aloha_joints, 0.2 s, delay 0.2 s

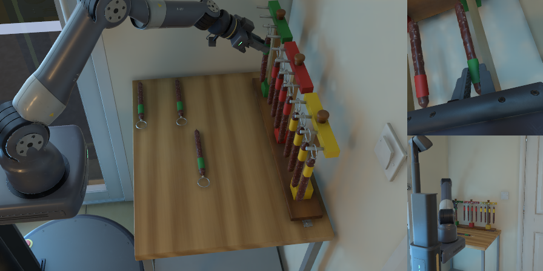R joints -34 55 58 -60 31 77, 725 323 240, 82 1 -57, -1 100 1, 17. Torso joints 536. Base. Camera 412 -746 1078, 8 65 -75, 99 -11 1
[-0.587, 0.952, 1.018, -1.052, 0.541, 1.344, 0.16, 0.536, 0.000, 0.000, 0.000]

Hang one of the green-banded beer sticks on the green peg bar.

[-0.583, 0.959, 1.000, -1.035, 0.543, 1.323, 0.14, 0.536, 0.000, 0.000, 0.000]
